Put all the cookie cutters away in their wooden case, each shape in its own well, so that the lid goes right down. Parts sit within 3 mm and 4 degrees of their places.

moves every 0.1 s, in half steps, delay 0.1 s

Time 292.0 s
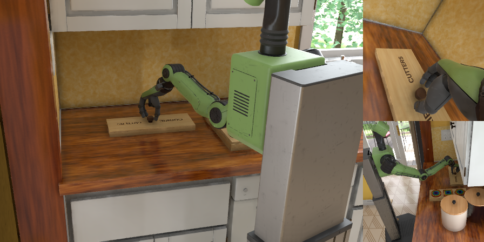C523 R473665648500600500422500562043t515518624i524576625m506575625r490540566e539633581

hold
hold
hold
Rt500504500i500495500m500495500
hold
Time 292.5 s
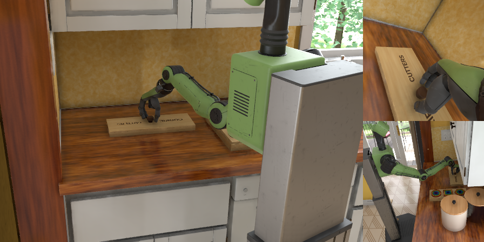C523 R473666648500600500422500562042t515518624i524576625m506575625r490540566e540634581

Rt500504500i500495500m500495500
Rt500504500i500495500m500495500
Ri500495500m500495500
Rt499504500i500495500m500495500
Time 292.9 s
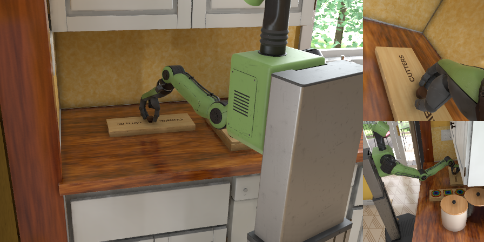C523 R473666648500600500422500562030t516523624i524568625m506568625r490540566e540634581

Rt499504500i500495500m500495500
Rt500504500i500495500m500498500
Rt500501500i500494500m500501500
Rt500503499i499498499m500498499
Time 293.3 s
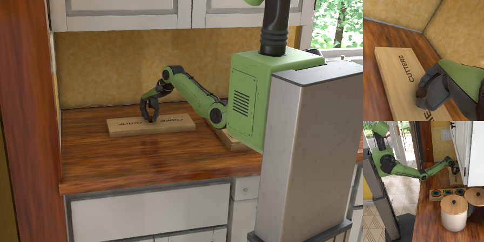C523 R473666648500600500422500562023t515526624i524563626m506564625r490540566e540634581

Rt501511497i499495498m500494498r500500497
Rt501514497i499495498m500493498
R500492500t501511497m500495498r500500497
R500480500t501513497i499494498r500500497
R498462500m499494498r500500497
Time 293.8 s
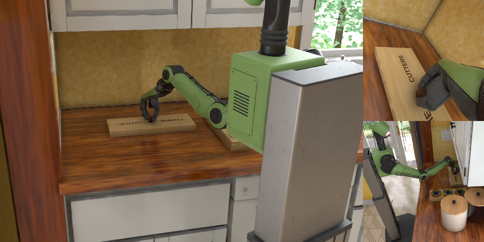C523 R473665647501600500422501562020t515528624i524562625m506563625r490540563e539634581

R498446500r500500497
R510438501500502502500t501514496i499493498r500500497
R530442503500506500500t502516496m500493497
R559458504500512500500t502517495i498491497m500492497r500501497
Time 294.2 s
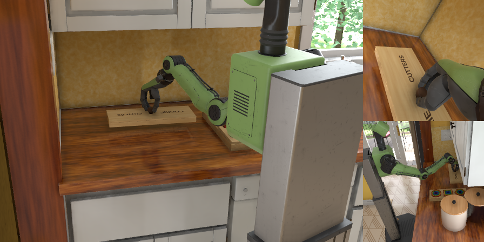C523 R474655648500600500422500563020t515528624i524562625m506563625r490540559e538631582

R583474508500518500500
R602488510500522500500
R605492509500526500500r500501499
R605498509500528500500
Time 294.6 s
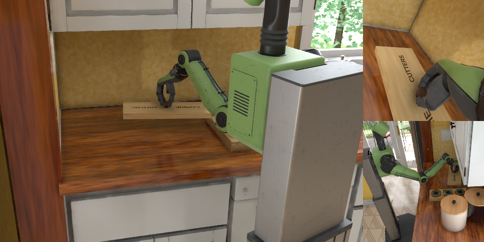C523 R491650649500600500431499573019t515528624i523562625m506563625r490541557e545637583

R604500510498530498500
R604500512498532498500
R604498512500534500500
R602498510500536500500
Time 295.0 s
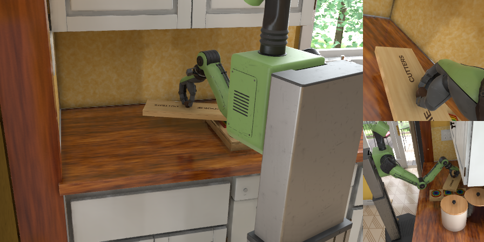C523 R512650651500600500449500586019t515528624i523562625m506563625r490542556e558645584

R600498510500536500500
R593498509500536498500
R591500509500534498500
R585498509500536498500
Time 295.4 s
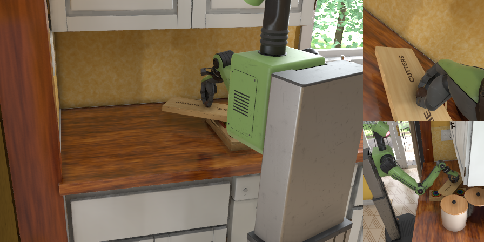C523 R532650652499600500472500596019t515528624i523562625m506563625r490542556e572649585

R583498508500536500500
R581498508500536500500
R579498506500536498500
R569498505500532498500
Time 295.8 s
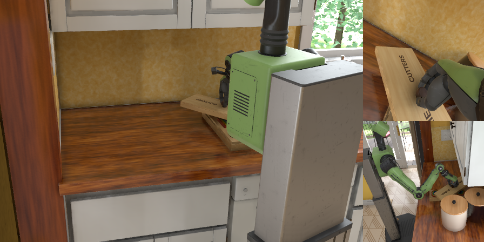C523 R548650654499600500497500600019t515528624i523562625m506563625r490542556e585649587

R553498505500524498500
R532498503500516500500t501517495m500492496r500501500
hold
hold
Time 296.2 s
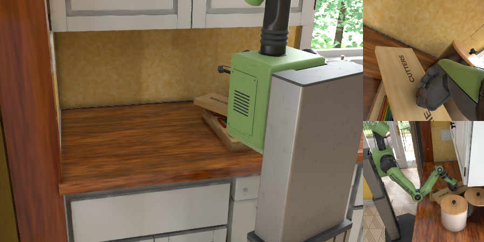C523 R558650655500600500513500599019t515528624i523562625m506563625r490543556e593648588

R500498500
hold
Rt501517495r500498501
hold
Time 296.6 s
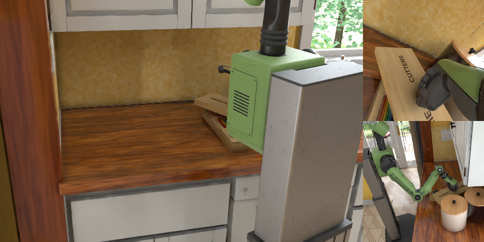C523 R558650655500600500513500599019t515528624i523562625m506563625r490543556e594648588

Rr500498501
Ri499492497r500498501
Rr500498501
Rr500498501
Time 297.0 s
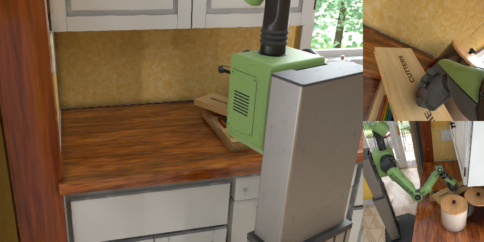C523 R558650655500600500513500599019t514528624i524562625m506563625r490540558e594648589

hold
hold
hold
hold
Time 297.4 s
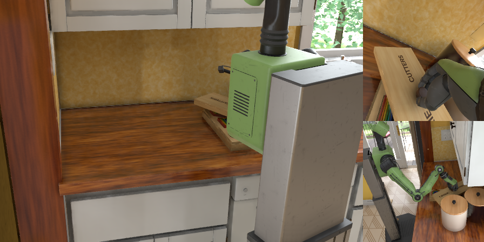C523 R558650655500600500513500599019t514528624i524562625m506563625r490538558e594648589

B497500501
B488500505
B475500510
B462499516
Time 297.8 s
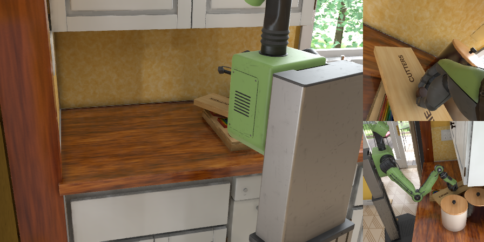C523 R558650653500600500512500599019t514528624i524562625m506563625r490538558e594648587

B451499520
B442499523
R500498498 B436499524
B433498528
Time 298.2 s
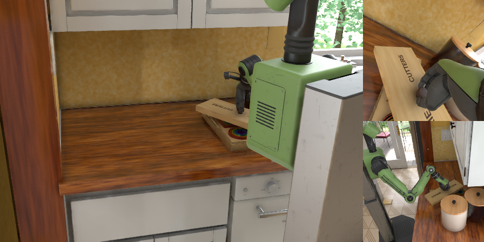C523 R561650635500600500506500600019t514528624i524562625m506563625r490538558e600648574

R500498498 B433498528
B436498526
B442499522
B450499520
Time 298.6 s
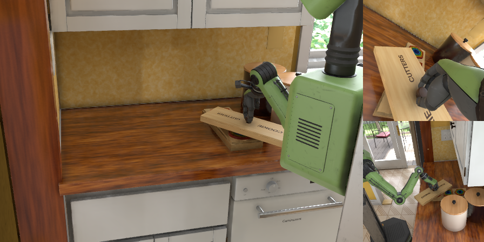C523 R566649612500600500498500600019t514528624i524562625m506563625r490538558e610648554

B460499516
R498500502 B473500512
B486500505
B496500506
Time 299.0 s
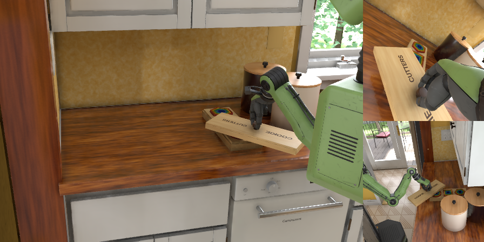C523 R570649600500600500494500600019t514528624i524562625m506563625r490538558e617648542

B501500518
B501500534
R496498498 B500500550
B500500561
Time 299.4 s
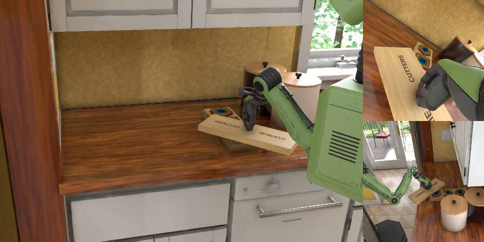C523 R560650598500600500488500599019t514528624i524562625m506563625r490538558e613648542

B500500570
R498498500 B500500575
B500500577
B500500574
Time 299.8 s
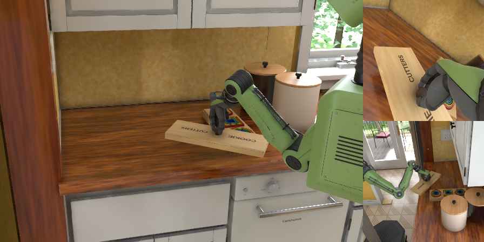C523 R531650586500600500468500595019t514528624i524562625m506563625r490538558e595648542

B500500569
B500500560
B500500548
R502500500 B500500534
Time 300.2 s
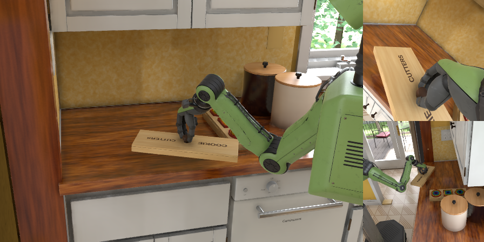C523 R506650569500600500451500587019t514528624i524562625m506563625r490538558e576648538

B500500518
R502498500
R502498502
hold
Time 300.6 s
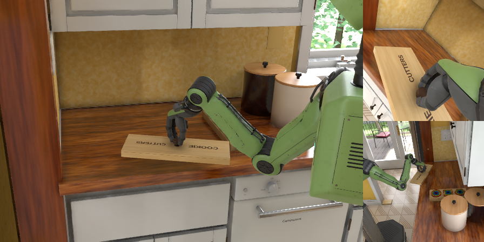C523 R500650564500600500447500585019t514528624i524562625m506563625r490538558e570648536

hold
R500498498
hold
hold
R502498502500502500500
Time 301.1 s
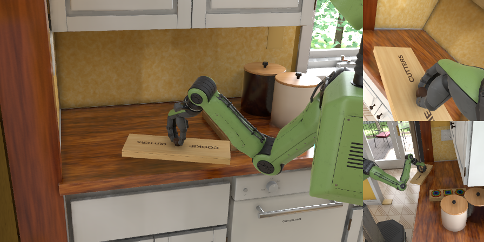C523 R501650565500600500447500585019t514528624i524562625m506563625r490538558e570648536

R507494513500508500500
R517490526500516500500
R527486546500526500500
R534482561500534500500
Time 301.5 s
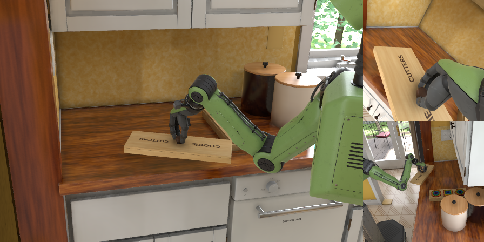C523 R503649568500600500454500589019t514528624i524562625m506563625r490538558e571647538

R542480572504538500500
R546476578506538499500
R551476585510536499500
R554474591512536499500
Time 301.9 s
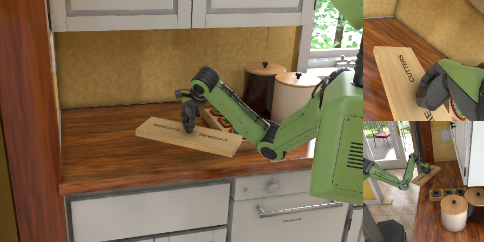C523 R511645583500600502479498598019t514528624i524562625m506563625r490538558e575642547

R558474595512536499500
R558472595510536497500
R556472595506536497500
R554472593502538498500
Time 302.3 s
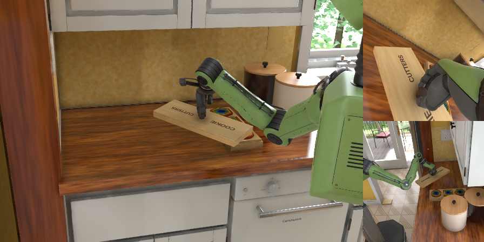C523 R522640603503600509504491600019t514528624i524562625m506563625r490538558e581634556

R551474587496538498500
R548476580494538501500
R541480568492538505500
R538482560493536507500
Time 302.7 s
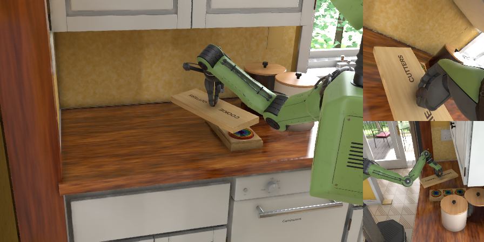C523 R532635620505600504531494595019t514528624i524562625m506563625r490538558e581624563

R541480566494528505500
R548478580496518504500
R553474589498506502500
R556472593500496500500
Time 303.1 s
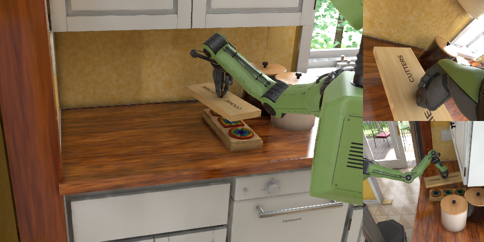C523 R541631635501600499547500588019t514528624i524562625m506563625r490538558e579615567

R556472595502484500500
R554472591502478500500
R544478574502476500500
R529484551502478500500
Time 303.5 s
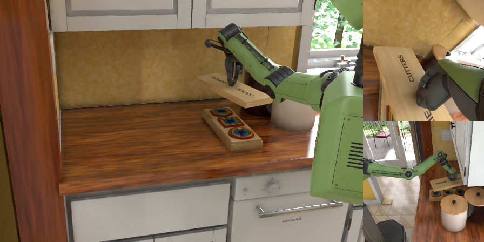C523 R553626654501600498538501593019t514528624i524562625m506563625r490538558e581603571

R515490527
R503494510502494500500
R498496500
hold
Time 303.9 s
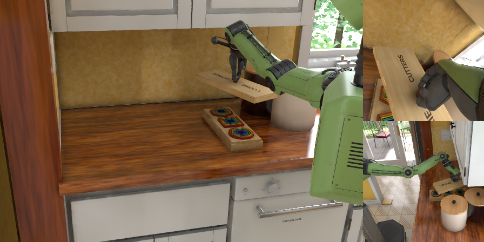C523 R556625659502600499530501595019t514528624i524562625m506563625r490538558e581598573

hold
hold
R503498490502508500500
R508498481502516500500
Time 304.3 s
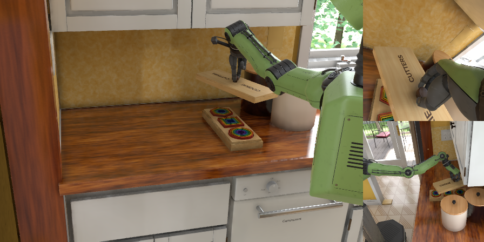C523 R556625659502600499531500595019t514528624i524562625m506563625r490538558e581598573

R515496472500524500500
R520496464500532500500
R522498460500536500500
R522498458500536500500
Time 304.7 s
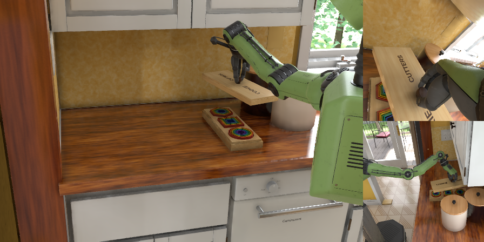C523 R558625653502600500548499588019t514528624i524562625m506563625r490538558e584601573

R519498466498530500500
R513498475498522500500
R507498485
R503498492500504498500
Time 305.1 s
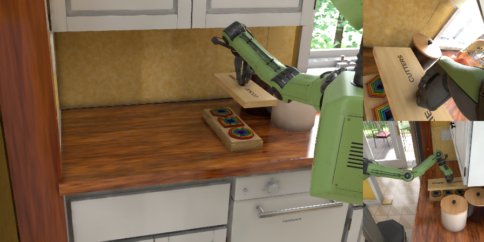C523 R562625647501600499564500577019t514528624i524562625m506563625r490538558e586604572

hold
hold
R494508499498498500500
R485518495
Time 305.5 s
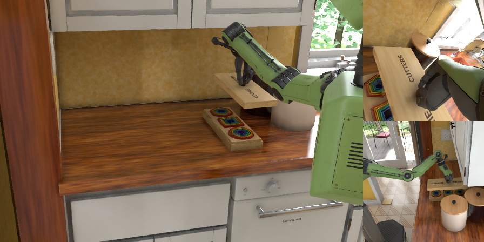C523 R562625647502600499564500577019t514528624i524562625m506563625r490538558e587604572

R479532492498498500500
R475540492500498498500
R475548492
R475554492500498500500
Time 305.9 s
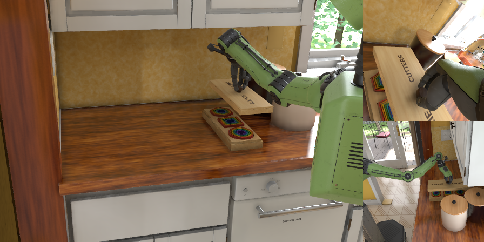C523 R558632646502600498563500578019t514528624i524562625m506563625r490538558e585607571

R477558492
R481564494
R487570495500502500500
R492570497
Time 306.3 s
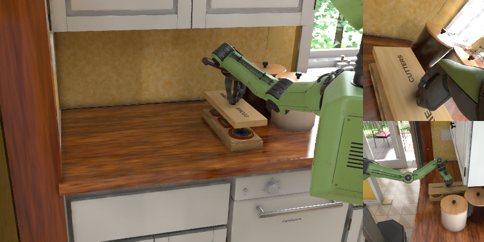C523 R553645644502600498563500578019t514528624i524562625m506563625r490538558e583612569

R496552496
R498528498502502500500
R500512498
R500508498
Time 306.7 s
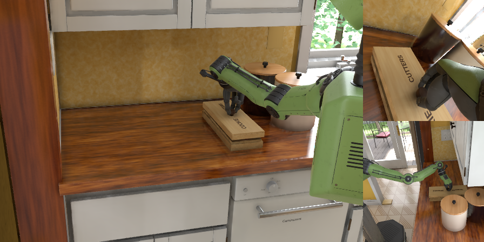C523 R552655644502600498564500577019t514528624i524562625m506563625r490538558e582616567

hold
hold
hold
hold
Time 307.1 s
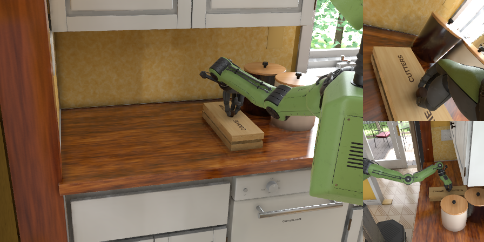C523 R552656644502600498564500577019t514528624i524562625m506563625r490538558e582617567

R500496500500500500500
R500498500
R500500500
R500504498
R500506498
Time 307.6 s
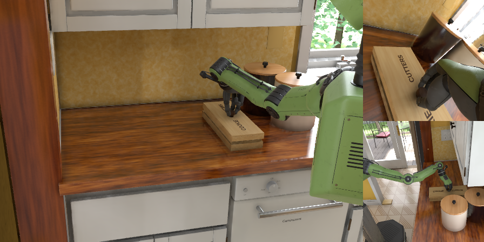C523 R553656644502600498564500577019t514528624i524562625m506563625r490538558e582617567

R500508498
R500508500
R500508500
R500506500
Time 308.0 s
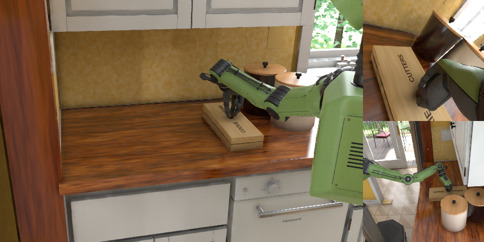C523 R552658644502600498564500577019t514528624i524562625m506563625r490538558e582617567

R500504498
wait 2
R500500498t501513496i499494498m500494497
Rt500504499i500498499m500498499
Rt500499500i500501500m500501500
Rt500498500i500502500m500502500
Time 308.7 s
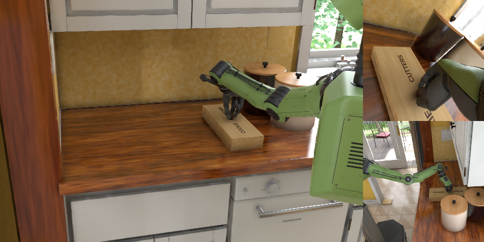C523 R553659644502600498564500577021t514528624i524564625m506564625r490538558e582618566

Rt500497500i500503500m500503500
Rt500496500i500504500m500504500
Rt500492500i500509500m500509500r500501504
R500500500t501493500i499508500r500501505
Rr500501505
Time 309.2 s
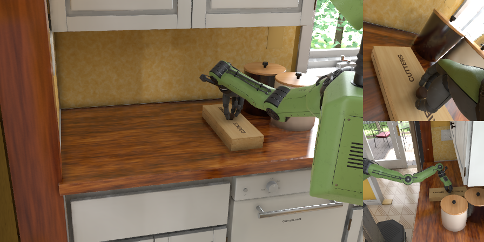C523 R553659644502600498564500577036t514521624i524571625m506572625r490539561e582618566

Ri500502500r500501504
R500498500
R500490500
R500482500
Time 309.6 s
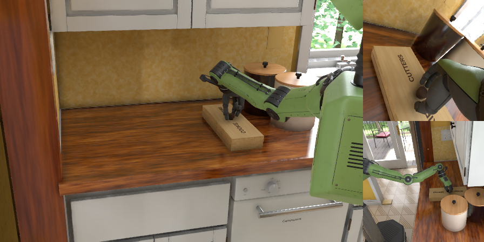C523 R553659644502600498564500577042t515518624i524575625m506575625r490540565e582618566

R500472500
R500464498
R500448500
R500434498502500502500
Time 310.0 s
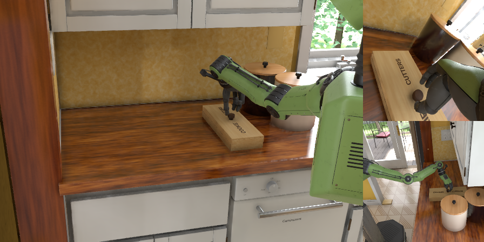C523 R553653644502600498564500577042t515518624i524575625m506575625r490540566e582616567

R500432498
R502442498502500502500
R502466500
R500486500
